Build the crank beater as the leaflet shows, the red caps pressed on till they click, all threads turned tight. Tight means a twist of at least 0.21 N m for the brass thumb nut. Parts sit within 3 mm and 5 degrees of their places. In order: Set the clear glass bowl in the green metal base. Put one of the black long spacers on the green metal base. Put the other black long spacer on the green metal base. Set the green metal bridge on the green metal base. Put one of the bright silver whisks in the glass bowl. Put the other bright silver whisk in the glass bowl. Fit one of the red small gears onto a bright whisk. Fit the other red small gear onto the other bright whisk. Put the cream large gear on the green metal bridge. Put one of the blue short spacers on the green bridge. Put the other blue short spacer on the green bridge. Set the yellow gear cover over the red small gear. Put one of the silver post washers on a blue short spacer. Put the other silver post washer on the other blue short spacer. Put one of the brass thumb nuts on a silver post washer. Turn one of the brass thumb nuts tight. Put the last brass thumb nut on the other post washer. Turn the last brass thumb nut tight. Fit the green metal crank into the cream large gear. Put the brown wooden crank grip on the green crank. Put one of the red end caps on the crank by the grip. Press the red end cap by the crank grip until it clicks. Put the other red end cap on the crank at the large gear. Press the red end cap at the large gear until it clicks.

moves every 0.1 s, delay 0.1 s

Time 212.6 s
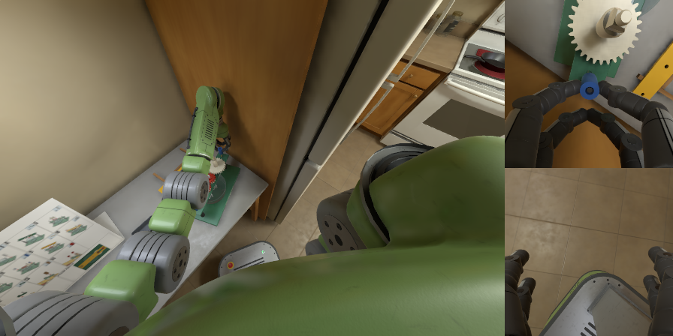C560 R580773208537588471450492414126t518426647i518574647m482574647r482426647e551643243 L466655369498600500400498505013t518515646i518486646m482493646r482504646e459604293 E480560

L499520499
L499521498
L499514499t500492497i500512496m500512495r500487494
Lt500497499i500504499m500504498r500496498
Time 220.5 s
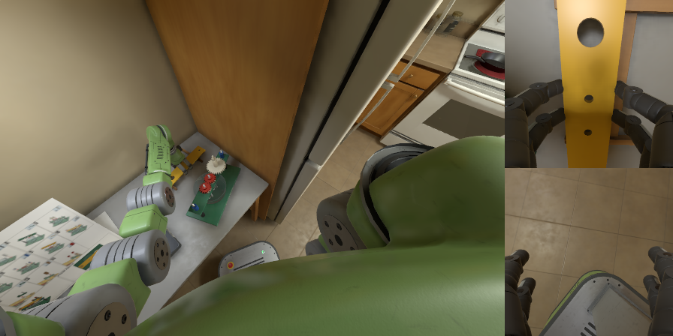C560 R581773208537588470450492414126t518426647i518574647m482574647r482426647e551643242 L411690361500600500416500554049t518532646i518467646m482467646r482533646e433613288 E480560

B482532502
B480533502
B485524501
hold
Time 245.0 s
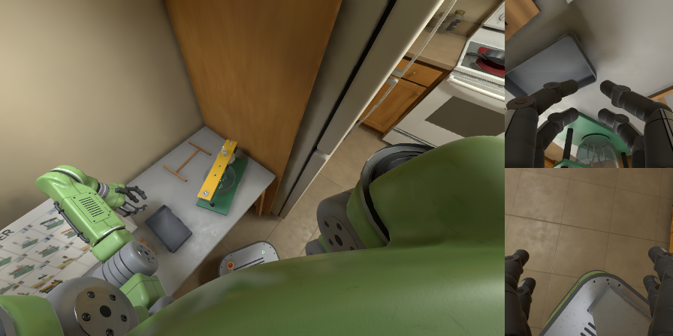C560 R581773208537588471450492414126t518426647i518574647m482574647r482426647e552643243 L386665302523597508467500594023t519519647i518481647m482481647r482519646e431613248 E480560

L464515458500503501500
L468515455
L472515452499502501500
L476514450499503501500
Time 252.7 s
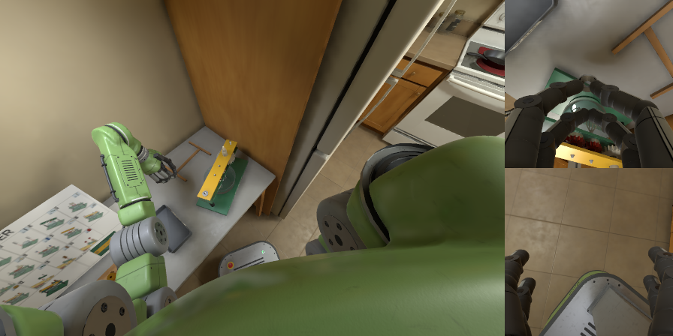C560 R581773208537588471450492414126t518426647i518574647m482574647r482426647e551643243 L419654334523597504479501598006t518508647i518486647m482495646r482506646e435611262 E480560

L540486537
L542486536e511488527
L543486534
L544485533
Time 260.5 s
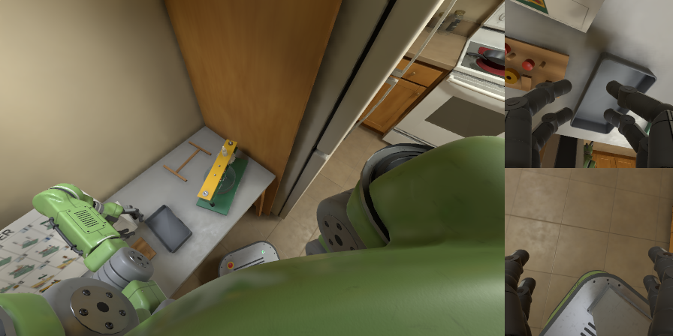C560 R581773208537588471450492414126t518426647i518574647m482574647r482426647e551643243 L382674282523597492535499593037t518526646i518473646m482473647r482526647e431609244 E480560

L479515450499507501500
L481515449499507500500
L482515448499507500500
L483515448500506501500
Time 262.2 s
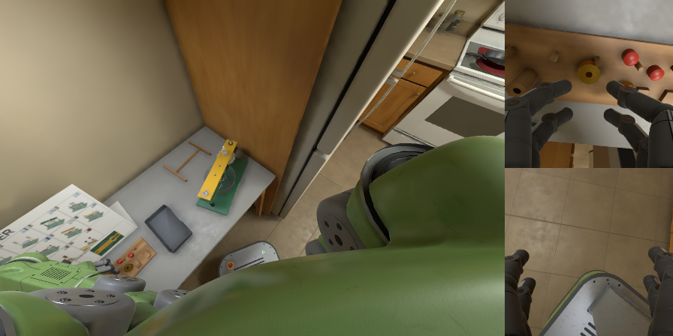C560 R581773208537588471450492414126t518426647i518574647m482574647r482426647e552643243 L367687238521597488552500585037t518526646i518473646m482473647r482526647e429612233 E480560

hold
L500501501
L500509500
L500517500500501500500
L501519500
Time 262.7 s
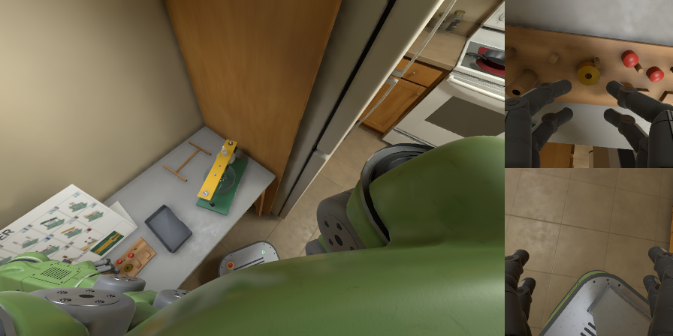C560 R581773208537588471450492414126t518426647i518574647m482574647r482426647e551643243 L367688238520597488552500585037t518526646i518473646m482473647r482526647e428613233 E480560

L501514500
L501507500
hold
hold
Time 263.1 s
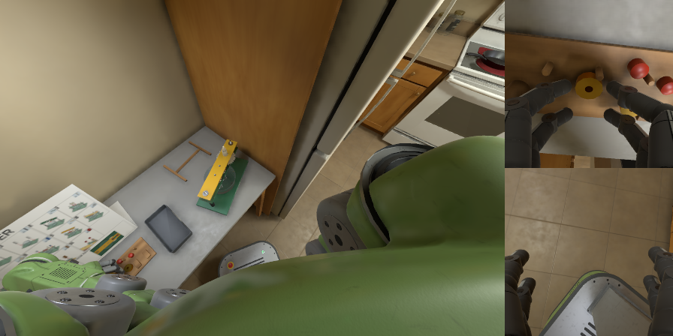C560 R581773208537588471450492414126t518426647i518574647m482574647r482426647e552643243 L367694238521597487553500585037t518526646i518473646m482473647r482526647e428615233 E480560

Lt500498500i500502500m500503500r500497500
Lt500496500i500504500m500506500r500495500
Lt500496500i500504500r500495500
Lt500496500i500504500m500506500r500495500
Lt500496500i500504500m500506500r500495500
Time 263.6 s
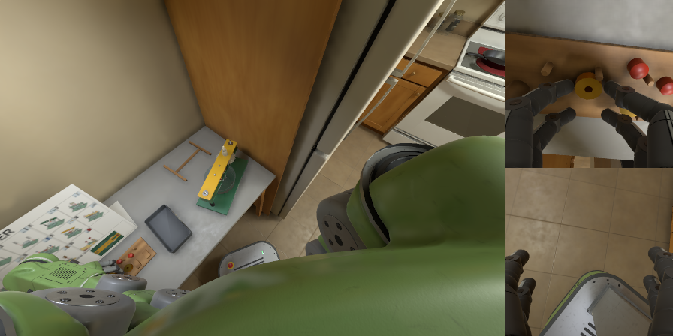C560 R581773208537588471450492414126t518426647i518574647m482574647r482426647e551643243 L367694238521597487553500585030t518523646i518476646m482478647r482522647e428615233 E480560

Lt500496500i500504500m500506500r500495500
Lt500501500i500499500m500506500r500495500
Li500499500m500506500r500495500
Lm500506500r500495500
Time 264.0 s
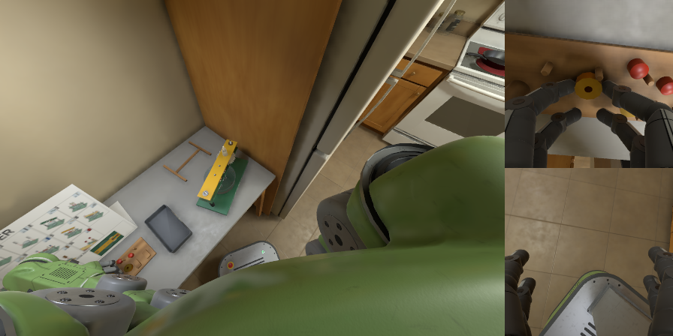C560 R581773208537588471450492414126t518426647i518574647m482574647r482426647e551643243 L367694238521597487553500585027t518521647i518478647m482485647r482517647e428615233 E480560

Lm500506500r500495500
Lm500506500r500495500
Lm500506499r500495500
Lr500495500
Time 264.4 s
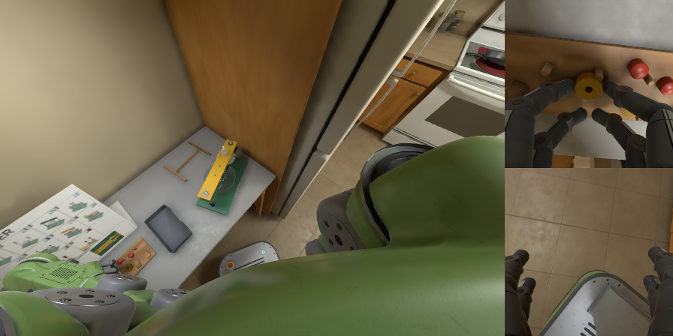C560 R581773208537588471450492414126t518426647i518574647m482574647r482426647e552643243 L367694238521597487553500585029t518522646i518477647m482492647r482511647e428615233 E480560

Li500501500m500501500
Lt500495499i500508498m500507497r500493497
Lt500498500i500502500m500502500r500496499
Lt501500500m500502499r500498499
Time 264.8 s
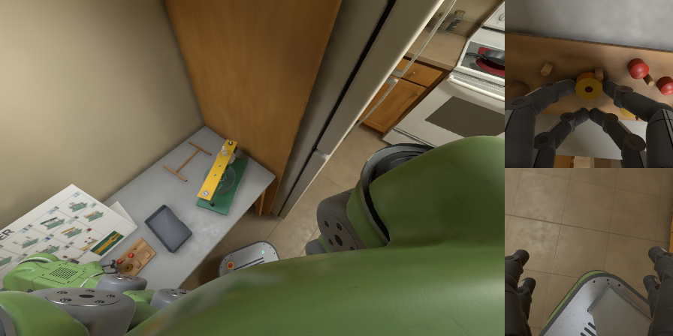C560 R581773208537588471450492414126t518426647i518574647m482574647r482426647e552643243 L367694238521597487553500585026t518521646i518479647m482494647r482507647e428615233 E480560

Lt500496499i500507498m500508497r500491497
Lt500491497i500514495m500515493r500485493
Lt500489496i500517494m500518491r500482491
L500499500
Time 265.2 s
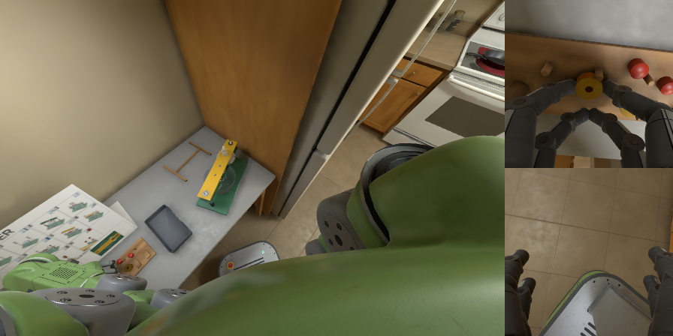C560 R581773208537588471450492414126t518426647i518574647m482574647r482426647e552643243 L367694238521597487553500585024t519520646i518480646m482495647r482506647e428615233 E480560

L500493500t500489496i500516494r500482491
L500487500
L501484501
L501484501
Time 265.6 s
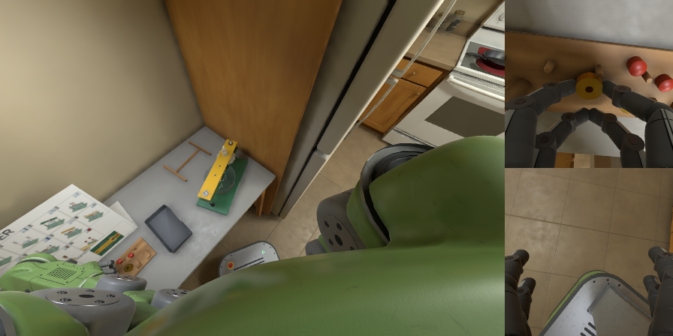C560 R581773208537588471450492414126t518426647i518574647m482574647r482426647e552643243 L367692238521597488553500585023t519519646i518480646m482495647r482506647e428614233 E480560

L500489501
hold
hold
L501500500
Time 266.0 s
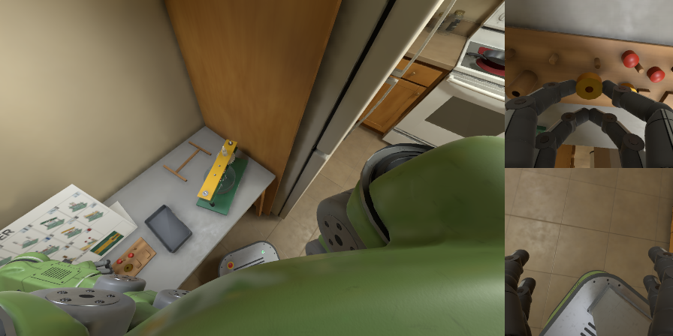C560 R581773208537588471450492414126t518426647i518574647m482574647r482426647e551643243 L367688238520597488553500585023t519519646i518480646m482495647r482506647e428612233 E480560

L501499502500498500500
L499495514500491500500
L496491527500482500500
L495487538500475500500
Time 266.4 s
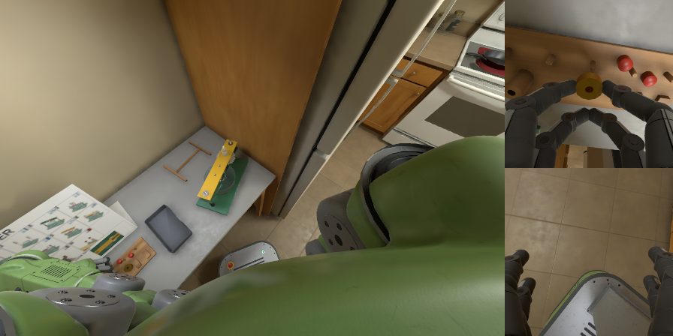C560 R581773208537588471450492414126t518426647i518574647m482574647r482426647e551643243 L366687242522597489546500589023t519519646i518480646m482495647r482506647e428612233 E480560

L496486543500471500500
L499486546500470500500
L502486546500470500500
L506485545500470500500
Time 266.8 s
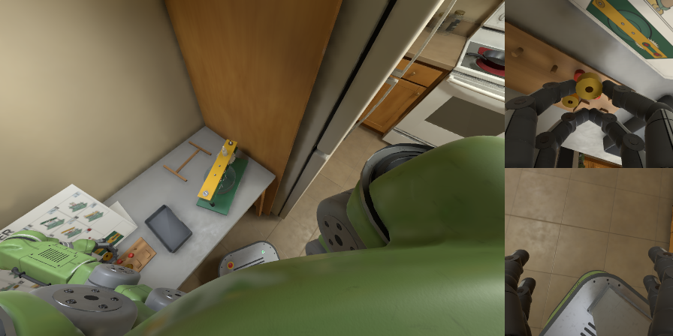C560 R581773208537588471450492414126t518426647i518574647m482574647r482426647e552643243 L365682259524597498507500600023t519519646i518480646m482495647r482506647e424613237 E480560

L509484544501470500500
L514485543501470500500
L517485543500470500500
L520486542500469500500
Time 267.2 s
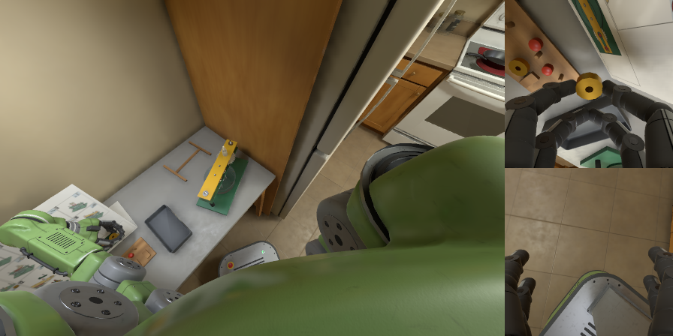C560 R581773208537588471450492414126t518426647i518574647m482574647r482426647e552643243 L369676278523597508466500594023t519519646i518480646m482495647r482506647e424615240 E480560

L522485540500469500500
L526485538501469500500
L528485536501470500500
L531486534501470500500i501516494
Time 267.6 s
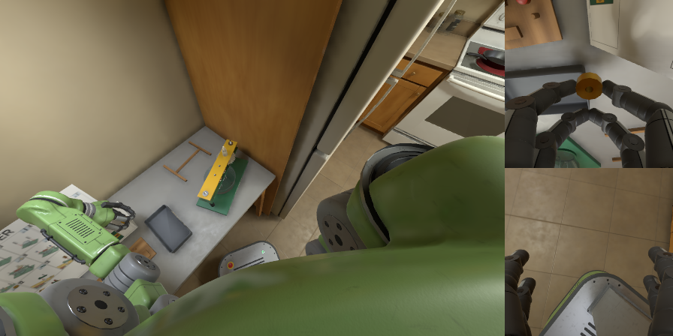C560 R581773208537588471450492414126t518426647i518574647m482574647r482426647e552643243 L378670294517597517429500571023t519519646i518480646m482495647r482506647e431619242 E480560

L533486531500470499500i501516494
L536485529500470499500i501516494
L538485527500469499500i501516494
L540486524500469500500i501516495
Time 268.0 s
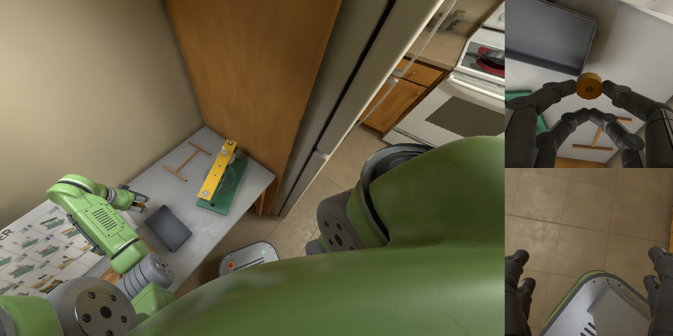C560 R581773208537588471450492414126t518426647i518574647m482574647r482426647e551643243 L392664307508597522407500536023t519519646i518480646m482495647r482506647e438623241 E480560

L541486521501470500500i501516495e517503494
L543486518501470499500i502516494
L545485515501469499500i502516494
L546485511500469499500i502516494
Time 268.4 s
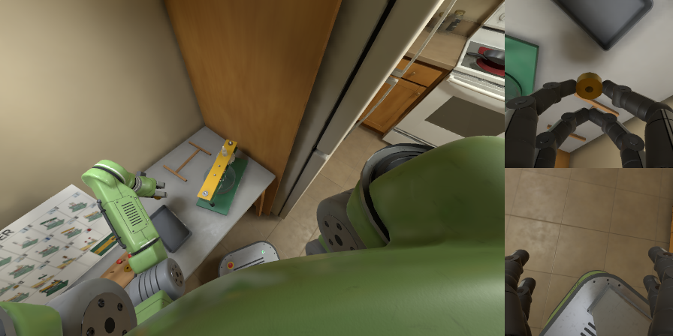C560 R581773208537588471450492414126t518426647i518574647m482574647r482426647e551643243 L409658316498597524400499493023t519520646i518481646m482495647r482506647e445625239 E480560

L546485509500470499500i502516494
L546486506500470499500i502516494
L546486504500470500500i502516494
L547486500500470500500i502516494
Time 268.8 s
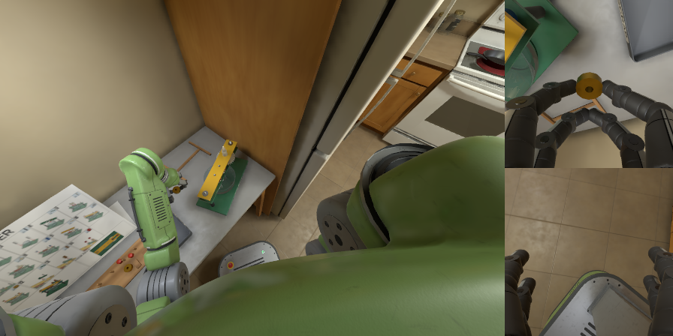C560 R581773208537588471450492414126t518426647i518574647m482574647r482426647e551643243 L427652319488597521412499452023t519520646i518481646m482495647r482506647e449625238 E480560

L546485498500470499500i502516494
L542487495500472499500i502516494e507484504
L535489495500476499500i502516494e506480502
L521493496500486499500i502516494
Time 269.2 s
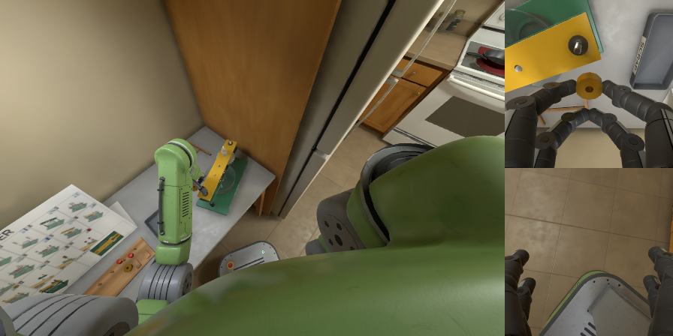C560 R580773208537588471450492414126t518426647i518574647m482574647r482426647e551643243 L445647318480597515438499421023t519520646i518481646m482495647r482506647e452621240 E480560

L508497498i502516494
Li502516494
Li502516494
Li502516494
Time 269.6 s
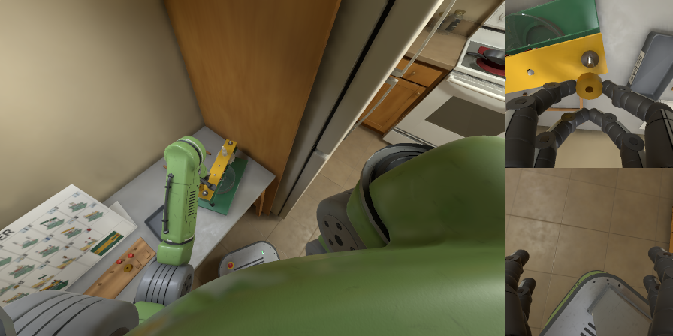C560 R580773208537588471450492414126t518426647i518574647m482574647r482426647e551643243 L449646317479597513445500417023t519520646i518481646m482495647r482506647e453618240 E480560

Lt499489496i502516494
Li502516494
L499500499i502516494
Li502516494
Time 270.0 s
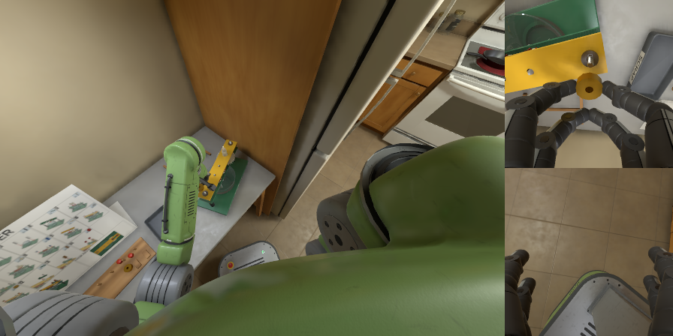C560 R580773208537588471450492414126t518426647i518574647m482574647r482426647e551643243 L449646317480597513445500417023t518520646i518481646m482495647r482506647e453618240 E480560

Li502516494
Li502516494
Li502516494
L503503498499500500500i502516494
L508507495i502516494e501499495
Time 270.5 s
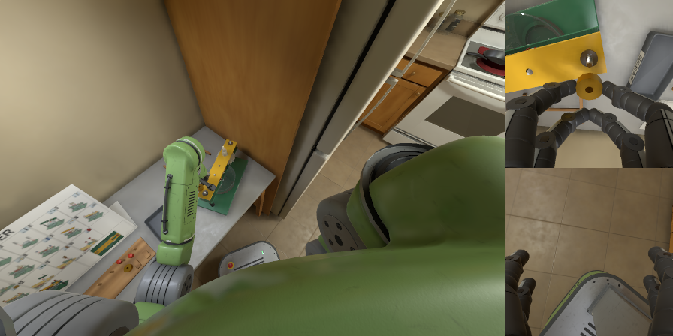C560 R581773208537588471450492414126t518426647i518574647m482574647r482426647e551643243 L448646317480597513445500417023t518520646i518481646m482495647r482506647e453618240 E480560

L510508494i502516494e500499493
L506505496i502516494
L501503498i502516494
L499504499i502516494
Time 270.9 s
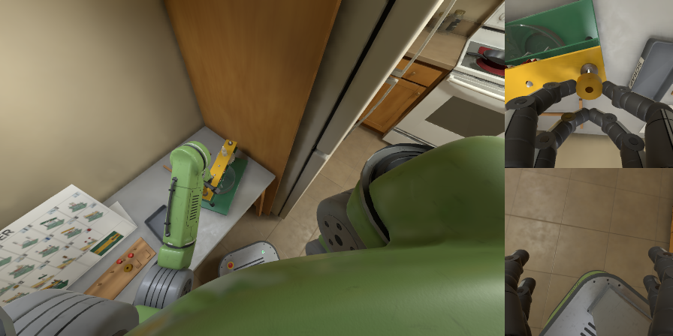C560 R580773208537588471450492414126t518426647i518574647m482574647r482426647e551643243 L451649315480597513445499417023t518520646i518481646m482495647r482506647e453618238 E480560

L499505500i502516494
L500506500i502516494
L500505500i502516494
Li502516494
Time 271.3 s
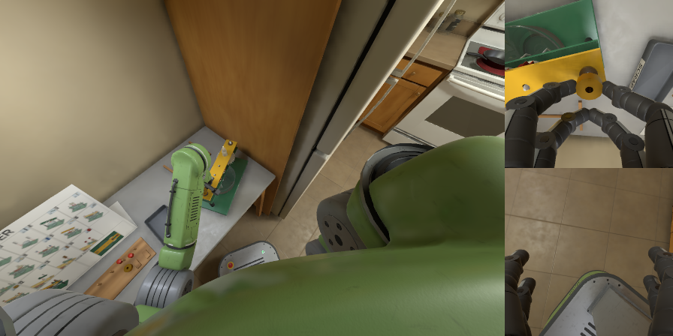C560 R581773208537588471450492414126t518426647i518574647m482574647r482426647e551643243 L451651315480597512445499417023t518520646i518481646m482495647r482506647e453619237 E480560

Li502516494
L500500500i502516494
Li501516494
L500502500i501516494
L500506499i501516494
L500507499i501516494
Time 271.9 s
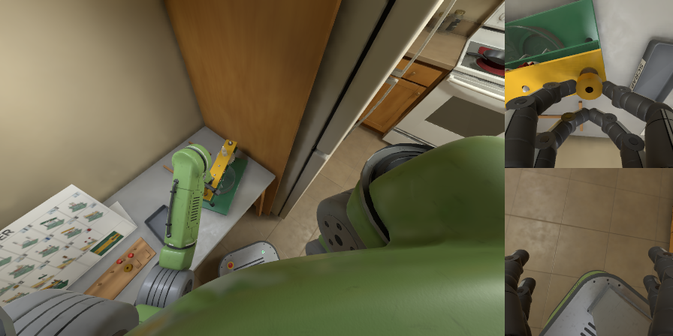C560 R580773208537588471450492414126t518426647i518574647m482574647r482426647e551643243 L451651315480597513445499417023t518520646i518481646m482495647r482506647e453620237 E480560

Li501516494
L499501500
hold
hold
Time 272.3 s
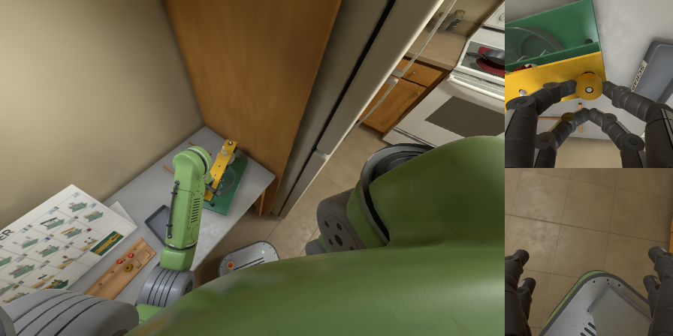C560 R580773208537588471450492414126t518426647i518574647m482574647r482426647e551643243 L451653315480597513445499417023t518519646i518481646m482495647r482506647e453621237 E480560

Lt500494498i501508498m500509496r500491496
Lt500499500i500501500m500501500r500499500
Lt500501500i500499500m500499500r500501500
Lt500502500i500499500m500499500r500501500
Lt500502500i500498500m500498500r500502500
Lt500503500i500498500m500498500r500502500
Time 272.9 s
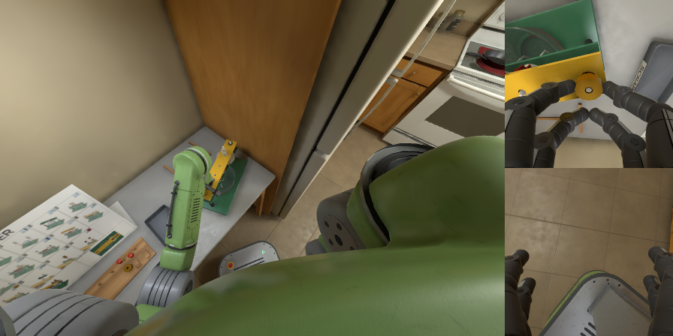C560 R580773208537588471450492414126t518426647i518574647m482574647r482426647e551643243 L451653315480597512445499417027t518522646i518478647m482493647r482508647e453621237 E480560

Lt500508500i500492500m500488499r500512499
Lt500508500i500492500m500482499r500518499
Lt501505500i500495500m500483500
Lt501500500i500500499
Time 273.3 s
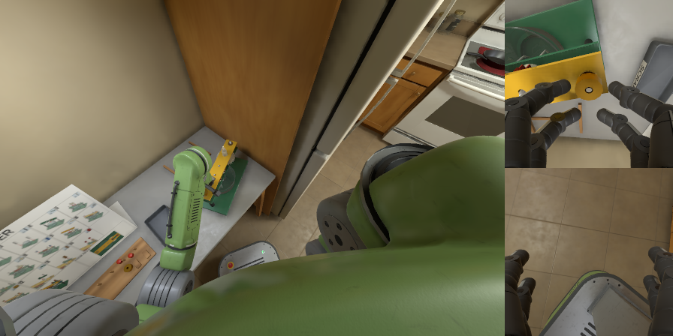C560 R580773208537588471450492414126t518426647i518574647m482574647r482426647e551643243 L451653315480597513445499417042t518530646i518471647m482480647r482521646e453621237 E480560

L502501499498500497500t500497500i500502500
L504502498494500492500i500502500
L506503496492500487500e498488507
L506503495491499486500e497486507
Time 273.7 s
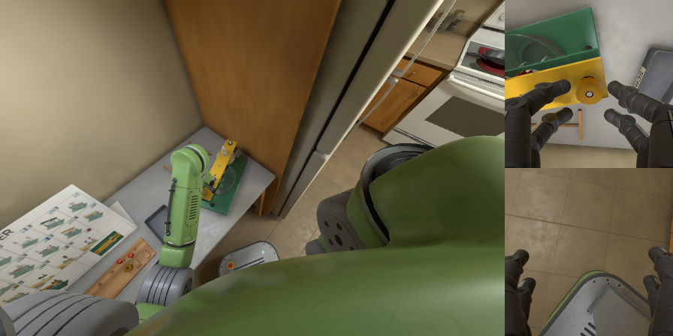C560 R580773208537588471450492414126t518426647i518574647m482574647r482426647e551643243 L452654314487599508444499417039t518527646i518472646m482473647r482527646e453620238 E480560

L504503496493499488500e498490506
hold
L501500499
hold
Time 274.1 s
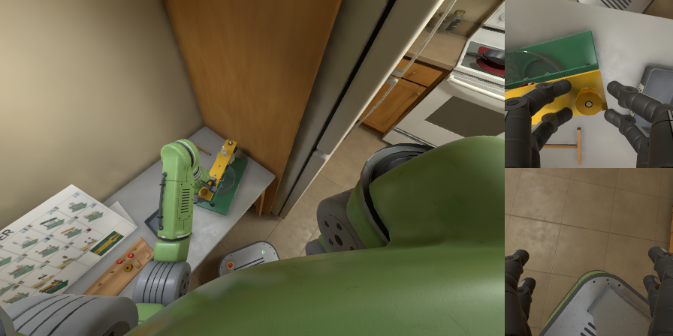C560 R581773208537588471450492414126t518426647i518574647m482574647r482426647e551643243 L454655313500600500445500416038t518527646i518473646m482473647r482527646e452616240 E480560

hold
hold
Lt500498500i500502500m500504499r500498500
Lt500496500i500505500m500506499r500495500
Lt500496500m500505500
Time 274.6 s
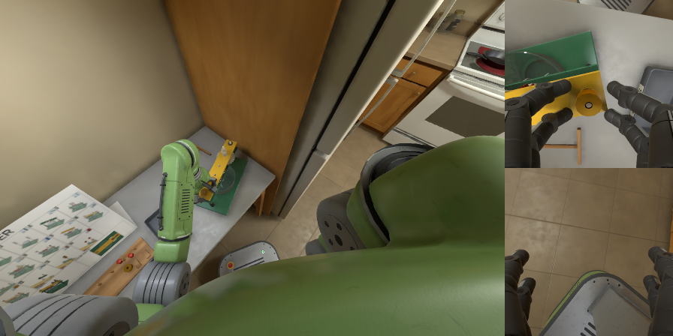C560 R580773208537588471450492414126t518426647i518574647m482574647r482426647e551643243 L455655313500600500445500416037t518527646i518473646m482474647r482527646e452616240 E480560

Lt500496500i500505500m500504500r500496500
Lt500496500i500505500m500504500r500496500
Lt500496500i500505500m500505500r500496500
Lt500496500i500505500m500505500r500496500
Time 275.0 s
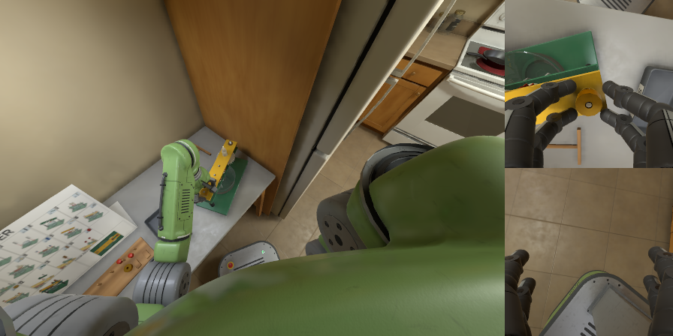C560 R580773208537588471450492414126t518426647i518574647m482574647r482426647e551643243 L455655313500600500445500416026t518521646i518479646m482480646r482521646e452616240 E480560

Lt500496500i500505500m500505500r500496500
Lt500496500i500505500m500505500r500496500
Lt500496500i500505500m500505500r500496500
Lt500496500i500505500m500505500r500496500
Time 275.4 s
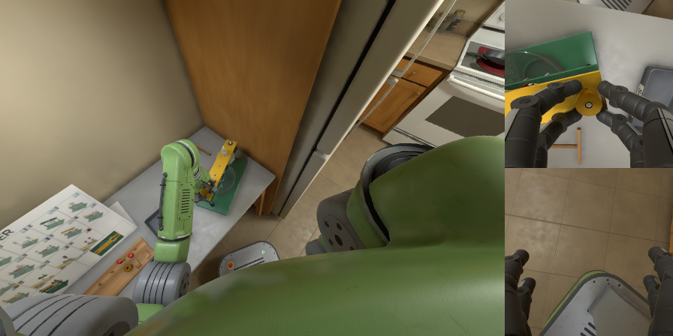C560 R580773208537588471450492414126t518426647i518574647m482574647r482426647e551643243 L455655313500600500445500416015t518516646i518485646m482486646r482516646e452616240 E480560

Lt500496500i500505500m500505500r500495500
Lt500496500i500505500m500500499r500495500
Lt500501500i500505500m500499500r500495500
L499500500i500500499r500495500
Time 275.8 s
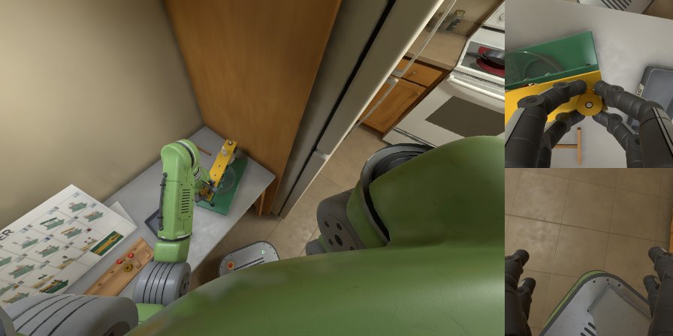C560 R580773208537588471450492414126t518426647i518574647m482574647r482426647e551643243 L455655313500600500445500416006t518512647i518490647m482489647r482511647e452616240 E480560

Lt500497499i500504498m500504499r500498499
Lt500493498i500509496m500509497r500493497
Lt500490496i500514494m500514494r500488494
Lt500491496i500515493r500488494
